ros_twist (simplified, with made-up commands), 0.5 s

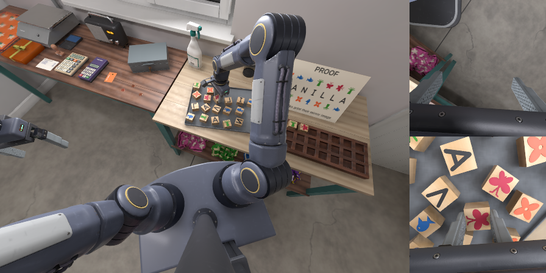R 529 -219 41, 1 0 -100, 97 25 1, 36. L 289 412 294, 0 0 -100, 0 100 0, 110. Base. Head -14 66. Camera 30 -14 709, 39 -10 -91, -25 -97 0

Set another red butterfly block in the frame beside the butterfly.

right_twist: {linear: {x: -0.053, y: -0.069, z: 0.080}, angular: {x: 0.00, y: 0.00, z: 0.38}}
right_gripper: {position: 0.030}
left_twist: {linear: {x: 0.000, y: 0.001, z: 0.000}, angular: {x: 0.00, y: 0.00, z: 0.00}}
left_gripper: {position: 0.110}
cmd_vel: {linear: {x: 0.000, y: 0.000}, angular: {z: 0.000}}
head: {pan: 0.00, tilt: 0.00}
